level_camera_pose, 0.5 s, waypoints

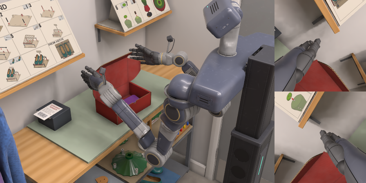R -26 774 1547, -94 1 -34, -34 19 92, 29, tips 55 104 74, 27 143 97, 4 153 102, -18 144 98, -39 124 83. L -157 774 1407, 30 0 96, 94 -19 -29, 30, tips 56 -104 74, 26 -143 97, 4 -153 102, -17 -145 97, -39 -122 85. Base. Camera 1033, 0 53 85, 100 0 0
R494694637406501466466519592029t500500500i500500500m500500500r500500500l500500500 L461693602530500596594481471030t500500500i500500500m500500500r500500500l500500500 B500500500

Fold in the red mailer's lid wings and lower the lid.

R494696625407499464465520591029t501500500l499494507 L471696601530499595593480470029t500500501i501499500r500501501l498500500
